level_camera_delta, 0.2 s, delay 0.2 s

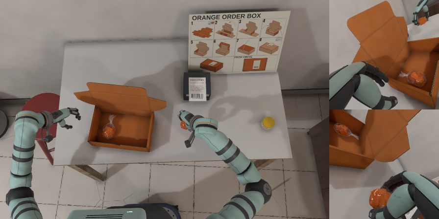R 57 1206 375, 1 100 1, -55 0 84, 41, tips 13 11 104, 17 64 105, 4 64 105. L -396 1170 374, 25 96 -10, -59 8 -80, 33, tips 13 -17 104, 18 -62 106, 4 -62 105. Base. Camera 1326, -2 94 34, 100 3 0

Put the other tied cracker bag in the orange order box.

R394479477499465500499t500501500i500500500m500500500 L500500500500500500499t500500500i500500500m500500501 B500500500
